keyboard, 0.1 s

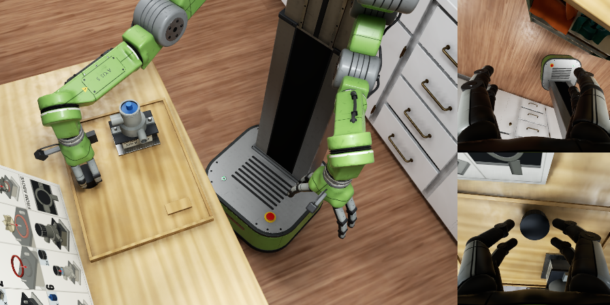R -313 1047 599, 0 100 0, -48 0 88, 61, tips 19 -39 147, 18 39 147, -18 38 146, -18 -38 146. L 267 967 466, 0 100 0, -74 0 68, 126, tips 18 74 147, 18 -74 147, -18 -74 147, -18 74 147. Base. Camera 1114, 5 84 53, 100 -5 0

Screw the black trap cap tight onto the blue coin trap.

R> a1 f6
